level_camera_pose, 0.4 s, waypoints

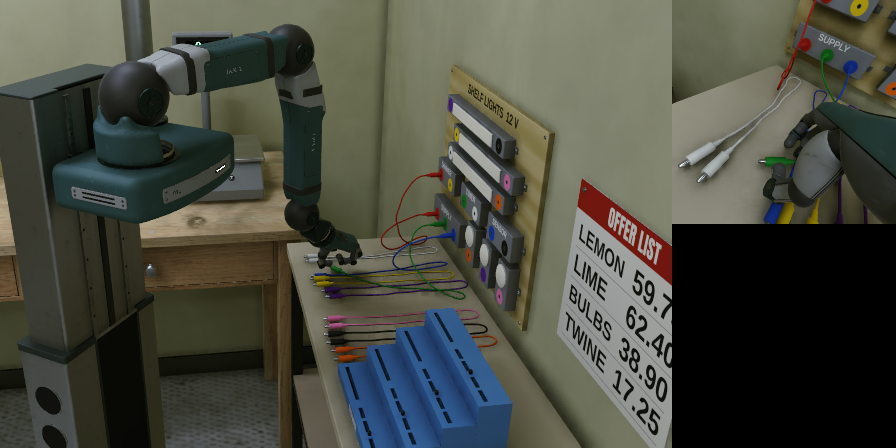R 21 838 1631, -11 93 34, 95 0 31, 14, tips 17 26 106, 17 68 107, 7 44 74. Base. Camera 854, 1 41 91, 100 -2 0
R505710658489593534595500531014t500500500i500500500m500500500 B500500500

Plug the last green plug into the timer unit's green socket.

R506715658488593534595500532015i499501500
